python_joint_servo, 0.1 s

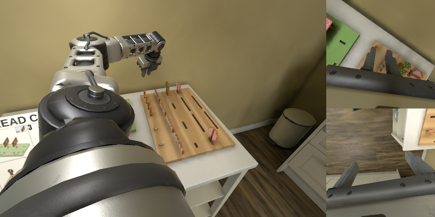R joints 115 5 -89 81 114 -97 77, 401 46 348, 0 0 -100, 0 100 0, 110. L joints 67 89 -73 64 62 -78 -98, 309 761 179, -9 49 -86, 98 21 2, 24. Torso joints 405. Base. Head 64 39. Camera 77 77 519, 34 70 -63, 90 -44 0
right.servo_j([2.007, 0.088, -1.557, 1.408, 1.992, -1.687, 1.349])
right.gripper.move(0.110)
left.servo_j([1.174, 1.552, -1.270, 1.122, 1.087, -1.365, -1.703])
left.gripper.move(0.024)
torso.move(0.405)
base.move(0.000, 0.000, 0.000)
head.move(1.118, 0.679)

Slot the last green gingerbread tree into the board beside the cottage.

right.servo_j([2.007, 0.088, -1.557, 1.409, 1.993, -1.687, 1.349])
left.servo_j([1.184, 1.468, -1.243, 1.065, 1.040, -1.311, -1.837])
